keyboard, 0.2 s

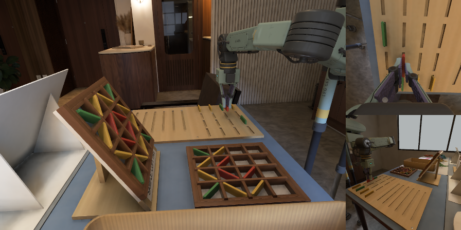R 212 299 830, 0 100 0, -100 0 -4, 6. Base. Camera 354, -2 38 92, 100 5 0

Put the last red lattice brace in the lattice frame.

> a3 r16 s27 q5 x6
